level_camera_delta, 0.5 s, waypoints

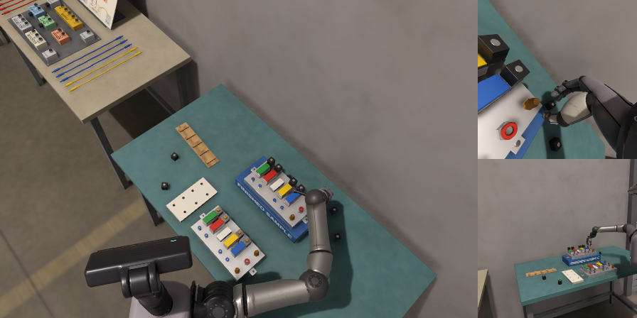R 359 1340 613, -2 100 -1, 71 2 70, 31, tips 13 18 104, 20 61 106, 5 61 105, -8 34 55. Base. Camera 2323, 3 86 51, 100 -4 0

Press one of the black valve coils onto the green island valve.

R591576510501538499501t500499501m500500500r499500500
